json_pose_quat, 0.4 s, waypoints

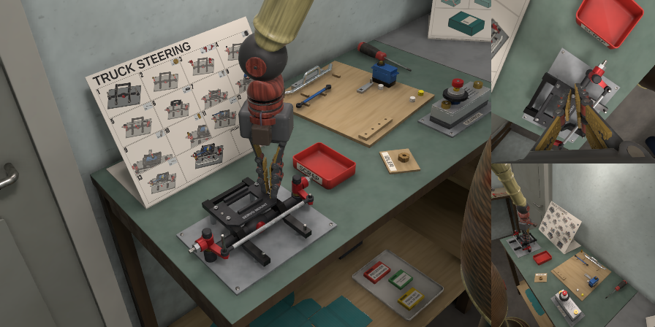R 457 334 960, 0 0 -100, -76 -65 0, 8. Base. Camera -200 773 1621, 68 -40 -61, -55 -83 -7
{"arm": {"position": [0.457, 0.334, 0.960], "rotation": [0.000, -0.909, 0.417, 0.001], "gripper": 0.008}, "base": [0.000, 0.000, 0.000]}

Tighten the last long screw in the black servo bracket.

{"arm": {"position": [0.451, 0.334, 0.960], "rotation": [-0.004, -0.642, 0.767, 0.001], "gripper": 0.013}}
